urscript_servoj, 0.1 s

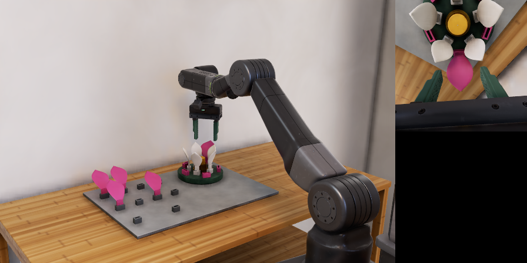R joints -2 65 26 -2 87 45, 798 -50 941, 3 -4 -100, 68 73 0, 61. Torso joints 410. Base. Camera -652 755 1430, 85 -45 -27, -47 -88 1
servoj([-0.0322, 1.1260, 0.4620, -0.0389, 1.5190, 0.7864])
rq_move(113)
set_torso([0.410])
set_base([0.000, 0.000, 0.0000])

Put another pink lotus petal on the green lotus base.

servoj([-0.0864, 1.0368, 0.5464, -0.0309, 1.5292, 0.7005])
